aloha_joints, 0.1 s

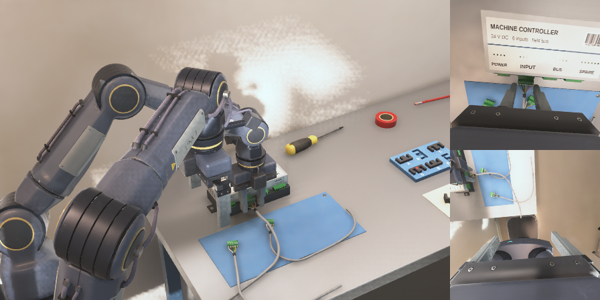R joints -32 16 10 83 -18 95 42, 372 -62 1167, 0 0 -100, 0 -100 0, 110. L joints -14 50 -16 72 -9 61 98, 582 175 891, 0 -1 -100, 100 0 0, 35. Torso joints 489. Camera 44 -860 1892, 34 74 -58, 89 -45 -5
[-0.246, 0.870, -0.271, 1.256, -0.155, 1.064, 1.713, 0.32, -0.551, 0.271, 0.166, 1.445, -0.307, 1.662, 0.726, 1.00, 0.489]

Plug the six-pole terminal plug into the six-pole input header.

[-0.246, 0.870, -0.269, 1.255, -0.156, 1.066, 1.706, 0.21, -0.552, 0.271, 0.166, 1.446, -0.307, 1.662, 0.726, 1.00, 0.489]
